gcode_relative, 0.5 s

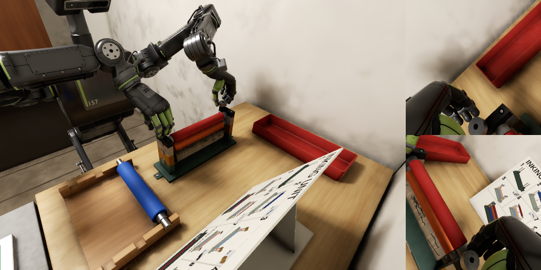R 429 36 986, 0 0 -100, 88 48 0, 33, tips 15 22 125, 21 71 126, 4 71 125, -12 71 122, -28 74 110. L 435 306 989, -1 0 -100, -17 -99 0, 33, tips 15 -23 124, 21 -70 125, 4 -71 125, -12 -72 122, -28 -73 109. Base. Camera 867 -193 1321, -59 55 -60, 67 75 3

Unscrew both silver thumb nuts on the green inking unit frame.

T1 G91 G1 X-0.2 Y2.6 Z-1.1 A-0.1 B0.0 C-59.4 S33.5
T2 G91 G1 X-2.2 Y1.6 Z-0.8 A-0.8 B-0.3 C-59.5 S33.4
